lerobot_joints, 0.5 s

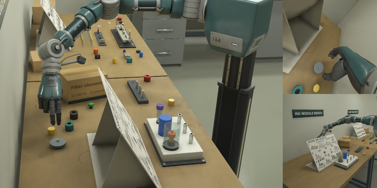R joints 94 45 -122 57 -37 43 121, 678 -296 118, 0 0 -100, 70 71 1, 64, tips 15 8 124, 24 86 125, 6 87 125, -10 41 66, -21 39 60. Torso joints 759. Base. Camera 1503 671 803, -72 -54 -43, -61 79 5
{"j1.pos": 94.4, "j2.pos": 45.3, "j3.pos": -121.7, "j4.pos": 56.7, "j5.pos": -37.1, "j6.pos": 42.6, "j7.pos": 121.3, "grip.pos": 66, "thumb_x.pos": 14.8, "thumb_y.pos": 7.7, "thumb_z.pos": 124.1, "index_x.pos": 23.9, "index_y.pos": 86.3, "index_z.pos": 125.4, "middle_x.pos": 6.2, "middle_y.pos": 86.6, "middle_z.pos": 125.1, "ring_x.pos": -9.6, "ring_y.pos": 40.7, "ring_z.pos": 66.3, "little_x.pos": -21.4, "little_y.pos": 39.3, "little_z.pos": 59.7, "t1.pos": 758.6, "forward.pos": 0.0, "left.pos": 0.0, "turn_left.pos": 0.0}

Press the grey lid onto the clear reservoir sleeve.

{"j1.pos": 87.6, "j2.pos": 43.5, "j3.pos": -119.1, "j4.pos": 52.6, "j5.pos": -35.1, "j6.pos": 40.5, "j7.pos": 116.7, "grip.pos": 67, "thumb_x.pos": 14.8, "thumb_y.pos": 7.4, "thumb_z.pos": 124.1, "index_x.pos": 23.5, "index_y.pos": 86.1, "index_z.pos": 125.4, "middle_x.pos": 6.2, "middle_y.pos": 86.1, "middle_z.pos": 125.1, "ring_x.pos": -9.6, "ring_y.pos": 40.8, "ring_z.pos": 65.7, "little_x.pos": -21.7, "little_y.pos": 39.4, "little_z.pos": 59.2, "t1.pos": 758.6, "forward.pos": -0.1, "left.pos": 0.1, "turn_left.pos": 0.0}
